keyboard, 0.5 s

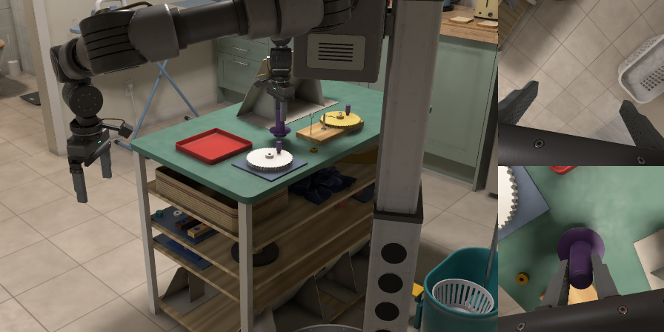R 102 748 1934, 0 100 0, -49 0 87, 28. L -355 612 1166, 0 100 0, -23 0 -97, 110. Base. Camera 846, 0 44 90, 100 1 0

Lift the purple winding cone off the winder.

R> f17 s1 x28
